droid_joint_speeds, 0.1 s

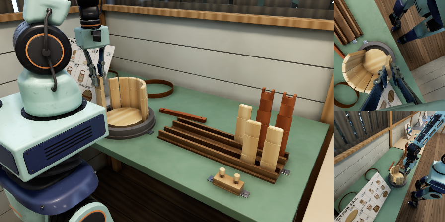R joints 23 18 61 135 -26 39 -20, 304 175 214, 0 0 -100, -98 21 0, 14. Torso joints 435. Base. Camera -274 -572 545, 71 54 -45, 60 -80 -1

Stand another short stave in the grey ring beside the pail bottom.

[-0.08, 0.07, -0.06, -0.05, -0.03, 0.05, 0.08, 1.00, 0.000, 0.000, 0.000, 0.00]
